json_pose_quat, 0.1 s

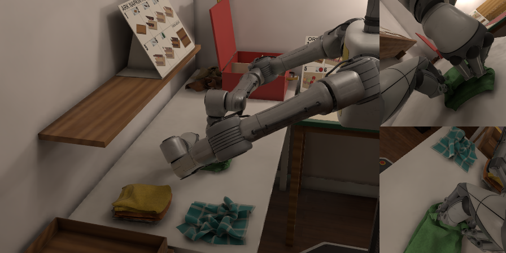R 530 44 44, 1 -42 -91, -1 91 -42, 0, tips 17 40 134, 25 51 135, 5 51 135, -11 51 131. L 629 42 44, 0 -47 -88, -1 88 -47, 0, tips 18 -44 134, 26 -58 137, 7 -51 135, -11 -52 132. Base. Camera 185 1414 888, 29 -85 -45, -95 -30 -4
{"right": {"position": [0.530, 0.044, 0.044], "rotation": [0.003, -0.006, 0.976, -0.217], "gripper": 0.000, "thumb": [0.017, 0.040, 0.134], "index": [0.025, 0.051, 0.135], "middle": [0.005, 0.051, 0.135], "ring": [-0.011, 0.051, 0.131]}, "left": {"position": [0.629, 0.042, 0.044], "rotation": [0.001, 0.005, -0.970, 0.243], "gripper": 0.000, "thumb": [0.018, -0.044, 0.134], "index": [0.026, -0.058, 0.137], "middle": [0.007, -0.051, 0.135], "ring": [-0.011, -0.052, 0.132]}, "base": [0.000, 0.000, 0.000]}

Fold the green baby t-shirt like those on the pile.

{"right": {"thumb": [0.023, 0.082, 0.112], "index": [0.018, 0.029, 0.123], "middle": [0.005, 0.039, 0.128]}, "left": {"position": [0.629, 0.039, 0.049], "thumb": [0.023, -0.084, 0.112], "index": [0.019, -0.029, 0.123], "middle": [0.005, -0.039, 0.128], "ring": [-0.011, -0.052, 0.131]}}
